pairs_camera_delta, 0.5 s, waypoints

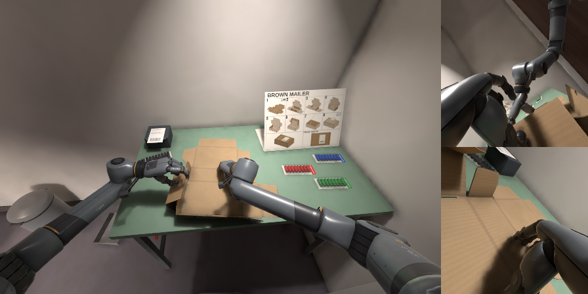R 25 146 760, 0 69 72, -41 -66 63, 96, tips 17 -12 121, 29 106 123, 6 107 125, -18 107 121. L -141 117 635, 73 44 52, -68 56 47, 35, tips 17 -11 113, 27 -82 114, 6 -44 75, -13 -40 67. Base. Head -1 45. Camera 653, 0 -71 -70

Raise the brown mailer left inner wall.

R: position x=+1 y=+11 z=+9 rotation rx=-0.4 ry=+0.3 rz=+0.4 grip=-9 thumb thumb_x=+3 thumb_y=+4 thumb_z=+1 middle middle_x=+0 middle_y=-1 middle_z=+1 ring ring_x=+0 ring_y=+0 ring_z=+0 | L: position x=+9 y=+1 z=+3 rotation rx=+0.2 ry=+1.4 rz=-1.3 grip=+1 thumb thumb_x=+0 thumb_y=+1 thumb_z=+0 index index_x=+0 index_y=+0 index_z=+0 middle middle_x=+0 middle_y=+0 middle_z=+0 ring ring_x=+0 ring_y=+0 ring_z=+0 | base forward=+0 left=+0 turn_left=+0.0
